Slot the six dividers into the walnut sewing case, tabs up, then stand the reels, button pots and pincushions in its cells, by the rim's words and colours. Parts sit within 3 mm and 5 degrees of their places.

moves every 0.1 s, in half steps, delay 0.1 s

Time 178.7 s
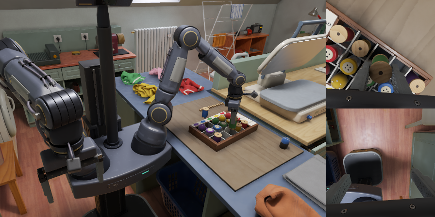C530 R453617351500600500416500446110e397552405 L600656497513599495460500408036e529552492

hold
L498518499
L498538499
L497546501
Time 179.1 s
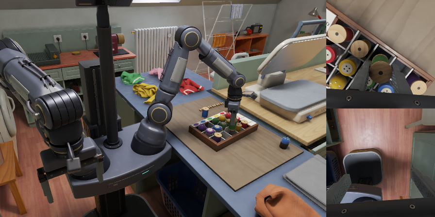C530 R453617351500600500416500446110e397552405 L600659497513599495460500408036e531553492

L497548501
L497542501
L499532502
L497520501
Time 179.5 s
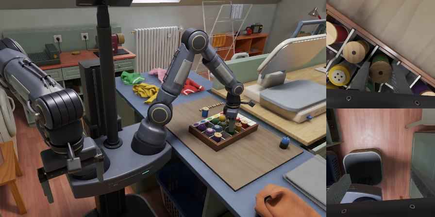C530 R453617351500600500416500446110e397552405 L600669497512599495460500408036e538555491

L497510501500500500510
L498504499500500500507
L500500500
hold
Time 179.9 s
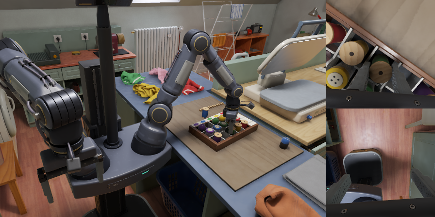C530 R453617351500600500416500446110e397552405 L600671497512599495460500408037e540556491

hold
hold
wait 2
L499474502
L507452498
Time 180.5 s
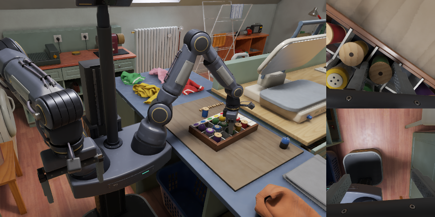C530 R453617351500600500416500446110e397552405 L600671497512599495460500408043e540556491

L538446490498496499500
L571456481498492499511
L594474477500490500500
L601490475500488500500
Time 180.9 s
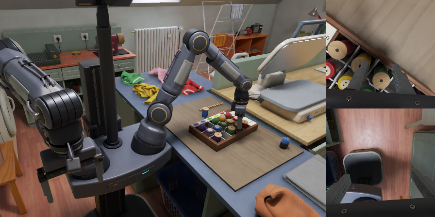C530 R453617351500600500416500446110e397552405 L611660495513599495464500407044e539555490

L605498475500486500500
L606498473500488500500
L606498473501488498500
L601500475499488497500
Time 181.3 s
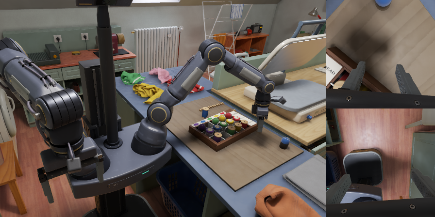C530 R453617351500600500416500446110e397552405 L634660489512599496472500404054e555564485

L603500476499488497500
L600502477501488498500
L587504479501490498500
L570506483499492497500
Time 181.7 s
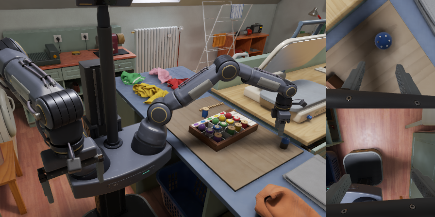C530 R453617351500600500416500446110e397552405 L656661483513599498481500402054e571579480

L547508489499494497500
L523508496
L507504498
hold
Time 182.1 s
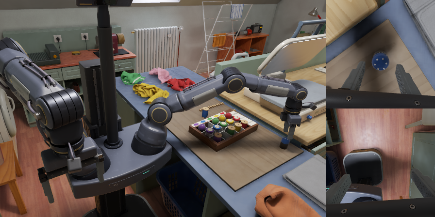C530 R453617351500600500416500446110e397552405 L665663481513599498485500401054e580591478

hold
L497496501
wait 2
L496496500
hold
